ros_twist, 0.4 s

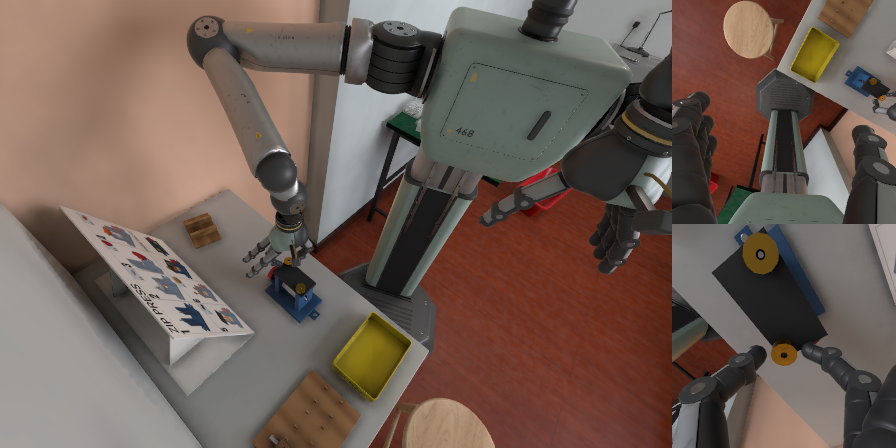R 315 -356 869, 0 1 -100, 59 -81 -1, 32, tips 0 -26 145, 23 102 129, 0 24 147, -23 103 129. L 409 39 1276, 0 0 -100, 0 -100 0, 126, tips 0 76 145, 23 -74 147, 0 -74 147, -23 -74 147. Base. Camera 746 -194 1560, -65 -9 -75, -28 95 13

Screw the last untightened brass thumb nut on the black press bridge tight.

right_twist: {linear: {x: -0.001, y: 0.000, z: 0.000}, angular: {x: 0.00, y: 0.00, z: -0.01}}
right_gripper: {position: 0.025}
right_thumb: {thumb_x: 0.000, thumb_y: 0.015, thumb_z: -0.001}
right_index: {index_x: 0.000, index_y: 0.000, index_z: 0.000}
right_middle: {middle_x: 0.000, middle_y: -0.012, middle_z: -0.001}
right_ring: {ring_x: 0.000, ring_y: 0.000, ring_z: 0.000}
left_twist: {linear: {x: 0.000, y: 0.000, z: 0.000}, angular: {x: 0.00, y: 0.00, z: 0.00}}
left_gripper: {position: 0.126}
left_thumb: {thumb_x: 0.000, thumb_y: 0.000, thumb_z: 0.000}
left_index: {index_x: 0.000, index_y: 0.000, index_z: 0.000}
left_middle: {middle_x: 0.000, middle_y: 0.000, middle_z: 0.000}
left_ring: {ring_x: 0.000, ring_y: 0.000, ring_z: 0.000}
cmd_vel: {linear: {x: 0.000, y: 0.000}, angular: {z: 0.000}}
